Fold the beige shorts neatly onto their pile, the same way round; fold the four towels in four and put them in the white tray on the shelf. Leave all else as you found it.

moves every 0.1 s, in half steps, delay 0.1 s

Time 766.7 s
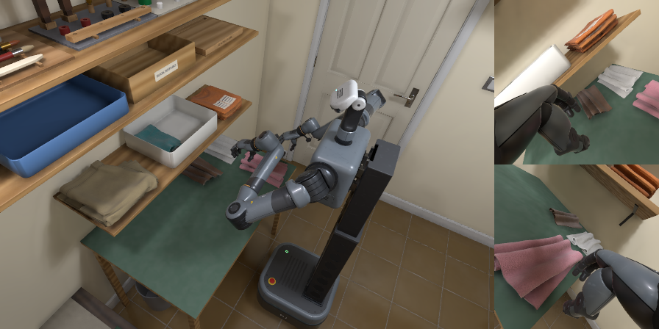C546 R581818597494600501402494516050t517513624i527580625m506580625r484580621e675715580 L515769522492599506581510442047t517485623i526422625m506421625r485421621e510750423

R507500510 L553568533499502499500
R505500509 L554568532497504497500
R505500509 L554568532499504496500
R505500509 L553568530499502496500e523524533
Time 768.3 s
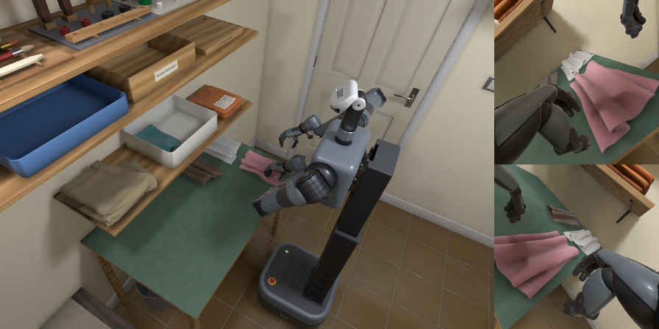C546 R584818603494600501402494516050t517513624i527580625m506580625r484580621e675713581 L562828546496600502584505446047t517485623i526422625m506421625r485421621e539772453

L513524502
hold
L499500499
hold
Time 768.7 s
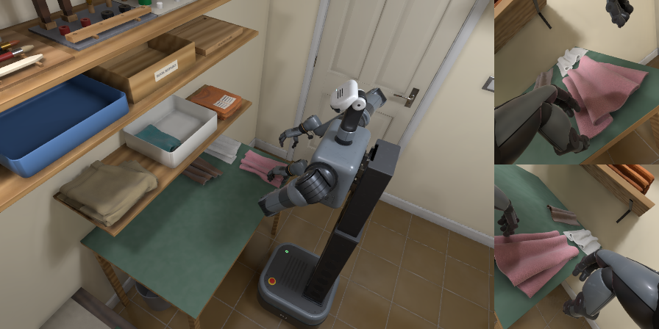C546 R584818603494600501402494516050t517513624i527580625m506580625r484580621e675713581 L566835547495600502584505446047t517485623i526422625m506421625r485421621e544774455

L500508500
L501518501
L501524501503500500500e501498504
L501526501
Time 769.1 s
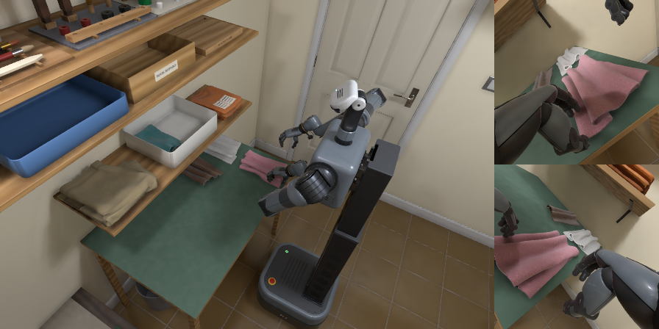C546 R584818603494600501402494516050t517513624i527580625m506580625r484580621e675713581 L566837547496600502584505446047t517485623i526422625m506421625r485421621e544774455

L500518500
L500508500
hold
hold
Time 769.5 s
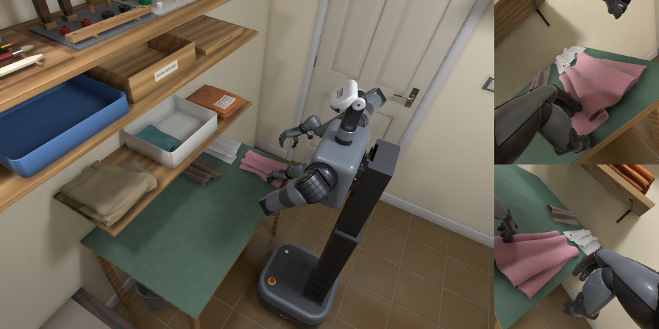C546 R584818603494600501402494516050t517513624i527580625m506580625r484580621e675713581 L566841547495600504584506446047t517485623i526422625m506421625r485421621e545774456

hold
L500502500
L500504500
L500506500
L500506500
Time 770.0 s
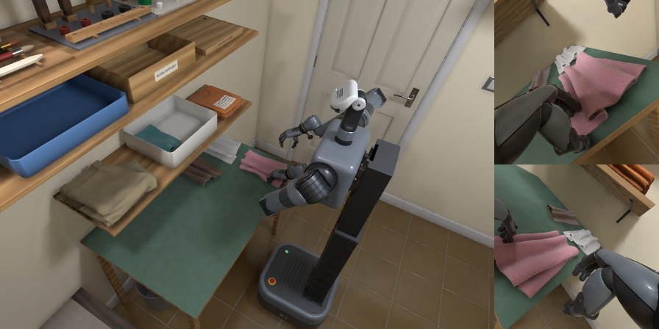C546 R584818603494600501402494516050t517513624i527580625m506580625r484580621e675713581 L566842547496600504584506446047t517485623i526422625m506421625r485421621e545774456

L500506500
L500506500
hold
hold
Lm500500499
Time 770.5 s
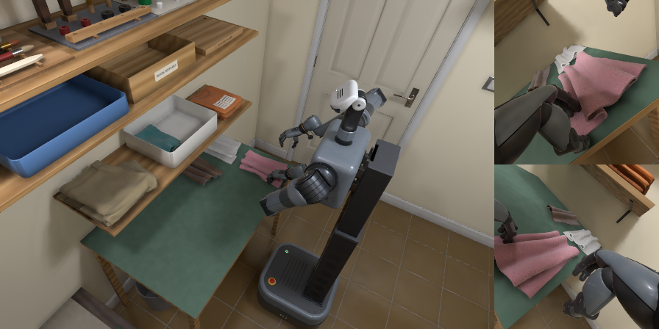C546 R584818603494600501402494516050t517513624i527580625m506580625r484580621e675713581 L566842547496600504584506446047t516485623i526422625m506421625r485421621e545774456

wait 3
L499506499t501497501i500503500m500503501r500503500
Lt501495501i500505500m500504501r500505500
hold
Lt501495500i500505500m500505500r500505500
Lt501494500i500505500m500506500r500505500
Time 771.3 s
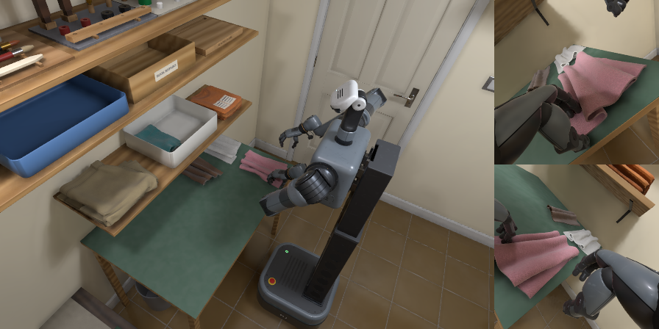C546 R584818603494600501402494516050t517513624i527580625m506580625r484580621e675713581 L567842547496600504584505446043t516484624i526426625m506423625r485425621e545774456

L497506500i500505500r500505500
Li500505500m500506500r500505500
Lt501492499i499505500m500506499r500505500
L497504500i499505500m500507499r500505500
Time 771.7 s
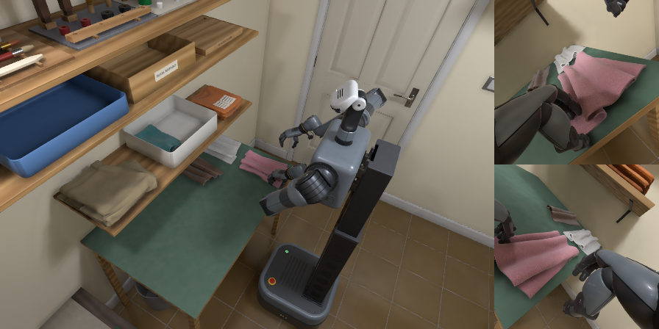C546 R584818603494600501402494516050t517513624i527580625m506580625r484580621e675713581 L567842547496600504584505446038t516483624i526431625m506428625r485431621e545774456

Lt501491499i499506500m500506499r500505500
L499504499t500494500i499506500m500506500r500505500
L500506497t500495500i499506500m500505500r500505500
Lt500495500i499507499m500505500r500505500
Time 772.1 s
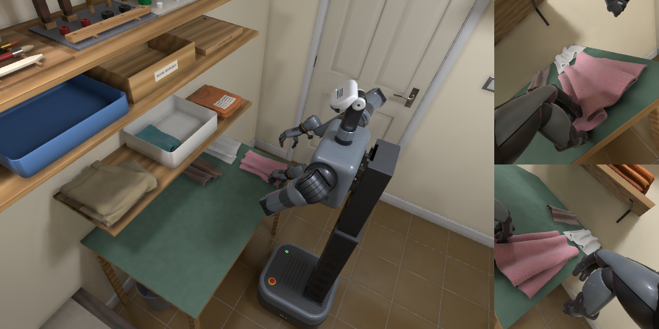C546 R584818603494600501402494516050t517513624i527580625m506580625r484580621e675713581 L566842548496600504584506446025t517476624i525436625m506434625r486437621e545774456

Lt500494499i499508499m500506499r500505500
Lt500493499i499508499m500507499r500505500
Lt500494500r500505500
Lt500496500i499507499m500501499r500505500
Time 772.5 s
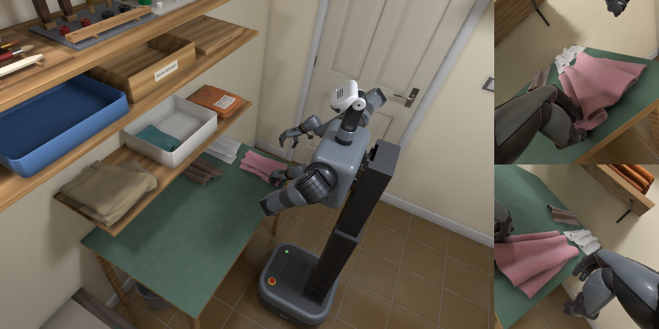C546 R584818603494600501402494516050t517513624i527580625m506580625r484580621e675713581 L566842548495600504584506446015t517471623i524442625m506437625r487443621e545774456

Lt500496500i499507499r500505500
Lt500495500r500505500
Lt500495500i500503499r500505500
Lt500495500
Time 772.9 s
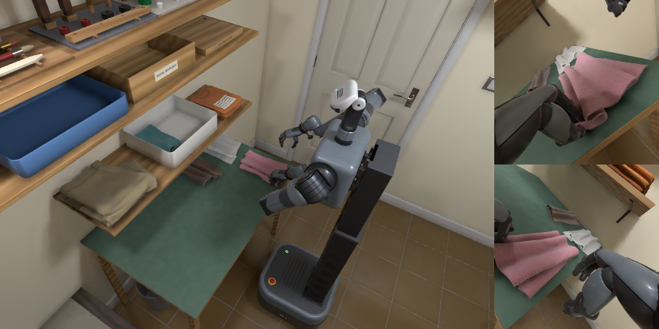C546 R584818603494600501402494516050t517513624i527580625m506580625r484580621e675713581 L566842548495600504584506446009t517466624i524445626m506438624r487449621e545774456

Lt500494499
Lt500494499
Lt500494499
Lt500494500
Lt501492498i499509497m500502500r500496500
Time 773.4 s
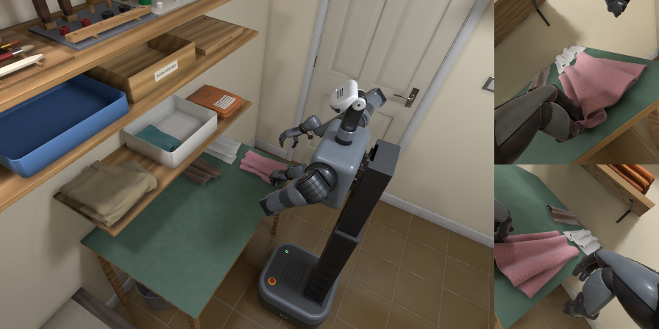C546 R584818603494600501402494516050t517513624i527580625m506580625r484580621e675713581 L566842548495600504584506446006t517462624i524443626m506438624r487452621e545774456

Lt502479492i499517494m500506498r500497500
Lt504468484i498525490m500510496r500498500
Lt505467483i498526489m500510496
Lr500501500
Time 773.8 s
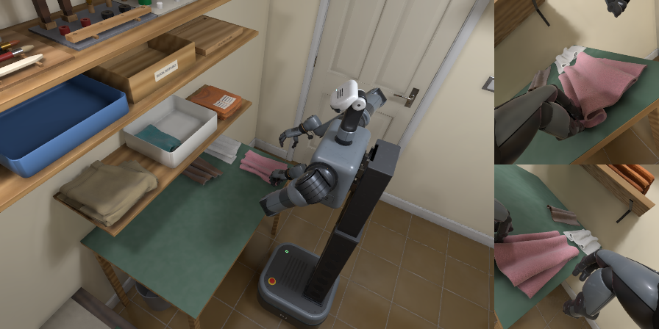C546 R584818603494600501402494516050t517513624i527580625m506580625r484580621e675713581 L566842547495600504584506446001t517459624i524443626m506440624r487449621e545774456

Li498526489
Lt505467483
hold
Li498526488m500509496r500501500
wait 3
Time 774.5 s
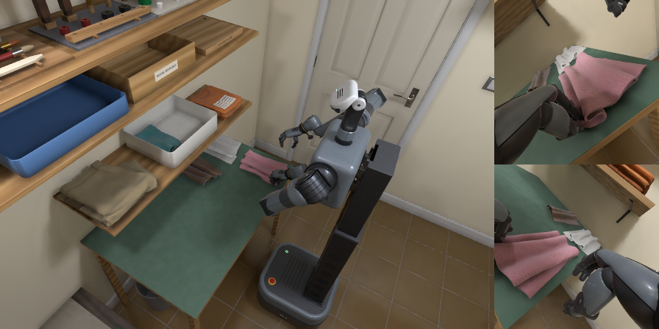C546 R584818603494600501402494516050t517513624i527580625m506580625r484580621e675713581 L566842547495600504584506446001t516460624i524444626m506441624r487451621e545774456

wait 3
L489488488497500500500
R497502500499500499500 L478472479496500498500
R497502497500502497500 L470466474
R496502496 L470470471
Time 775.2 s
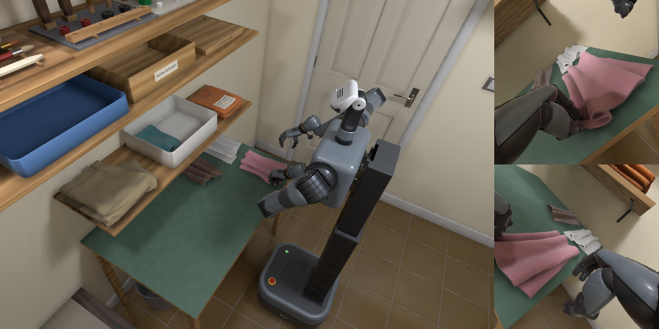C546 R584818603495600500402495517050t517513624i527580625m506580625r484580621e674713581 L563838545496600503584505446000t516460624i524444626m506442624r487451621e543774453

R496502493500502500500 L470474468
R496504490500504500500 L470478468e466492469
R495506486500504500500 L467482465e466490466
R491508481500504500500 L466484463e470490462
